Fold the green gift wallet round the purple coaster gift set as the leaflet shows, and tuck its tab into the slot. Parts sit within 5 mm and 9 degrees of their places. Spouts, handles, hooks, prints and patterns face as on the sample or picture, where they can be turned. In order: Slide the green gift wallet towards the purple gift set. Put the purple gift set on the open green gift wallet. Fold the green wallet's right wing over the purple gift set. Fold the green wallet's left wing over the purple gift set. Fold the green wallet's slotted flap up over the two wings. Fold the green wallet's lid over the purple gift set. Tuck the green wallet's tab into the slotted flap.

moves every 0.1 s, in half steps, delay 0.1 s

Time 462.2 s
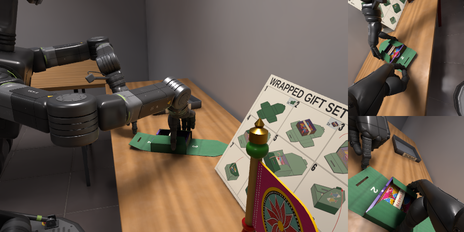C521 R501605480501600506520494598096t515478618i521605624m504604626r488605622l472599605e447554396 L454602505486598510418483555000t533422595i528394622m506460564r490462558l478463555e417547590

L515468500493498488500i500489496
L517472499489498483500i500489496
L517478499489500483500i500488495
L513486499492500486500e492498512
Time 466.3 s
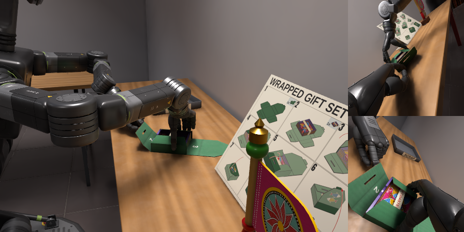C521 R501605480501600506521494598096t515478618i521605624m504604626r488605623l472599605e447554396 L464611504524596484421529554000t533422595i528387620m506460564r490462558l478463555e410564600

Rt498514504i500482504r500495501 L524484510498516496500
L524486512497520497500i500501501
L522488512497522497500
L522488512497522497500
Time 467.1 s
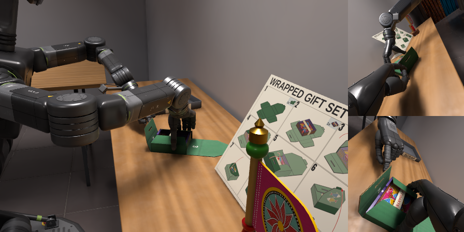C521 R501605480501600506521494598096t515477618i521605624m504604626r488605622l472599605e447554396 L473606507520595475440532574000t533422595i530392622m506460564r490462558l478463555e409549602

L525478509500518500500i498496498e506506493
L526482506501520502500e506548500
L527488508503522501500i499496498
L528490506505524502500
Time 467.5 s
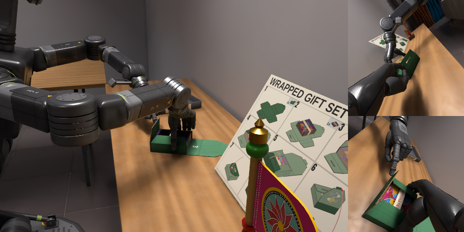C521 R501605480501600506521494598096t515478618i521605624m504604626r488605622l472599605e447554396 L478602509516595474451531581000t533422595i529391621m506460564r490462558l478463555e410547600

L529496503506524504500i498496499
L529500503509522505500i497496499
L527504502510520504500
L522506502510518504500i496496499
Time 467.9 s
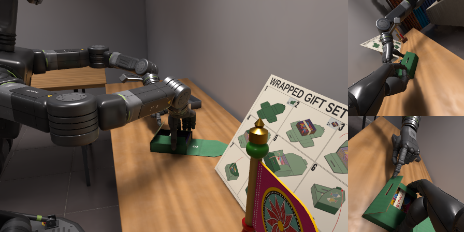C521 R501605480501600506521494598096t515478618i521605624m504604626r488605622l472599605e447554396 L484602509510597476465526590000t533422595i531391621m506460564r490462558l478463555e414557595

L520510502510516504500
L516514502510512502500i495497499
L513518499510506502500i495497499
L506518500i495499499
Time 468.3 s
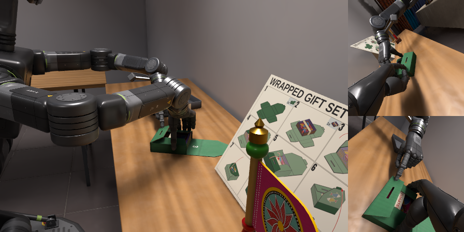C521 R501605480501600506521494598096t515478618i521605624m504604626r488605622l472599605e447554396 L488604510505598480475520595000t533422595i529387620m506460564r490462558l478463555e418559588

L502516499i496500500
L499514503504498500500i497502501
L498508501
hold
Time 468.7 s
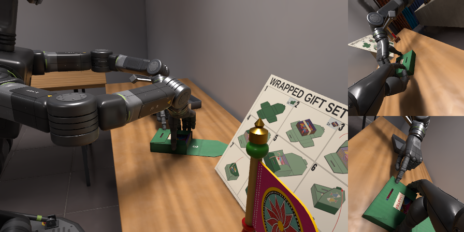C521 R501605480501600506521494598096t515478618i521605624m504604626r487605622l472599605e447554396 L489605510505598481475519595000t533422595i527385619m506460564r490462558l478463555e419560586

Li498505502
Li499506502
Li499506502
Li499506502
hold
L497508503
Li499506503
R498498501500500500500
Li499507503
Li499509504
Li498510504
R498498501 Li498511504
Li498509503
Li498510503
Li498510503
Ri500484504m501486501 Li498511504
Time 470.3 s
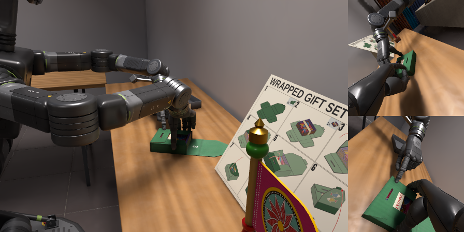C521 R502605480501600506521494598096t515478618i521605624m504604626r488604622l472599605e447554396 L489605509505598481475520595000t533422595i529388621m506460564r490462558l478463555e419560586

Rt499507502i500493502m500494500r500498501
Rt500499500i500499500m499500500r500501500 L497510503i498511504
Rt500499499i500500499m500501500r500501499l500501499 Li498511503
Rt500498498i500501499m500501499r500501499l500502499
Rt500499498i500502499m500502499r500502499 Li498511503
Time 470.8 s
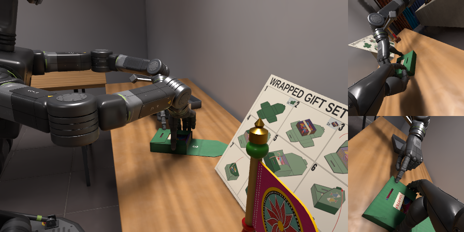C521 R501605480501600506521494598096t515476618i521607623m504606626r488606622l472599605e447554396 L489605509505598481475520595000t533422595i529389621m506460564r490462558l478463555e420560586

Rt500497498i500504498m500503498r500504498l500503498
Rt498493495i500511493m500512493r500513492l500511492 Li498511504
Rt500492493i500515490m500518488r500514490l500516488
Rt500492492i500516488m500518487r500519486l498519484 Li498512504
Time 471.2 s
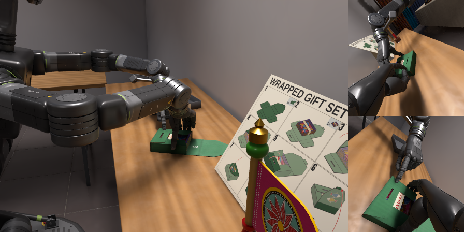C521 R501605480501600506521494598096t515471614i521612620m504611623r488612619l472603603e447554396 L489605509505598481475520595000t533422595i529390621m506460564r490462558l478463555e420560586

Ri500512491m500512490l498513488
hold
Rl499504495
Ri500501499l499503496 L498512505
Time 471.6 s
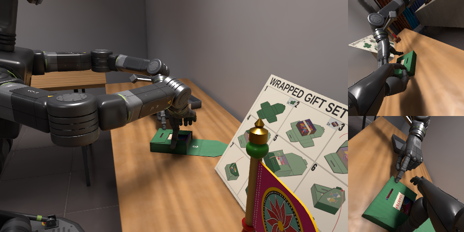C521 R502605480501600506521494598096t515464606i521629608m504629609r487630605l470622588e447554396 L489605509505598481475520595000t533422595i529390621m506460564r490462558l478463555e420560586

hold
R496500502 L500512504
R494502500
R496496500498498501500
R497486499 Li497512503
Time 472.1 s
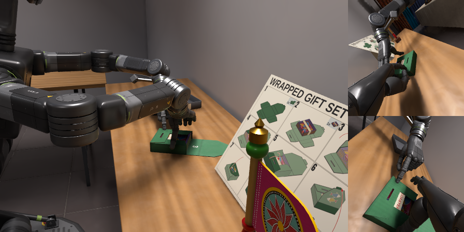C521 R501605480501600506521494598096t515463606i521630607m504630608r487631605l470623586e447554396 L489605509505598481475520595000t533422595i530390621m506460564r490462558l478463555e420560585

R501470502
R500458500 Li496512503
R510448498502500499500
R522444491504500498500
